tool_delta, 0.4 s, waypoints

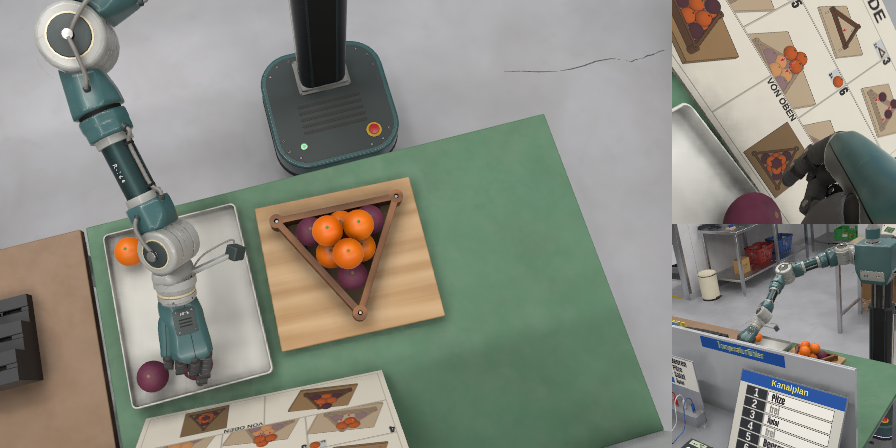R -237 1036 28, -20 90 -40, 38 -30 -87, 40, tips 15 9 125, 15 84 126, 6 44 74, -10 40 66, -21 39 59. Base. Camera 1100, 0 97 25, 100 0 0

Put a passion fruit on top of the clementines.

R508494522500500500499t500500500i500500500m500500500r500500500l500500500 B500500500
